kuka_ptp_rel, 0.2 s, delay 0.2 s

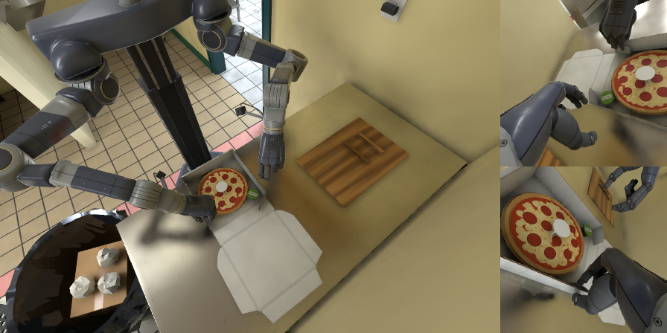R joints 52 91 -112 96 103 -30 -45, 506 -150 935, 25 -7 -97, 27 96 0, 10, tips 15 21 124, 17 48 125, 6 44 64, -9 40 57, -22 41 51. L joints 43 66 -74 99 65 -72 4, 509 95 1009, 0 1 -100, -70 71 0, 54, tips 15 -12 124, 23 -81 125, 6 -81 125, -10 -40 66, -22 -39 60. Torso joints 620. Base. Camera 805 -145 1666, -44 26 -86, 59 80 -6

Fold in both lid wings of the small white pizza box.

R: GRIP(52.3)
R: SET_thumb({thumb_x 0.1, thumb_y -3.4, thumb_z 0.5})
R: SET_index({index_x 0.0, index_y 6.4, index_z 0.6})
R: SET_middle({middle_x 0.0, middle_y -1.2, middle_z 3.4})
R: SET_ring({ring_x 0.3, ring_y 0.4, ring_z 1.6})
L: GRIP(54.1)
